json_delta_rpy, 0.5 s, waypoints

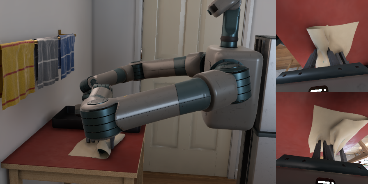R 598 -20 20, -17 55 -82, -98 0 21, 10. L 522 16 20, 0 -34 -94, 100 0 0, 41. Base. Camera 272 1220 539, 10 -97 -23, -99 -11 3

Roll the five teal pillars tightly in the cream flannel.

{"right": {"position": {"x": 14.1, "y": -0.5, "z": 0.0}, "rotation": {"roll": -0.2, "pitch": 0.1, "yaw": -0.1}, "grip": 0.07}, "left": {"position": {"x": 0.5, "y": -0.1, "z": 0.3}, "rotation": {"roll": 0.0, "pitch": -0.2, "yaw": -0.3}}, "base": {"forward": 0.2, "left": -0.1, "turn_left": 0.0}}
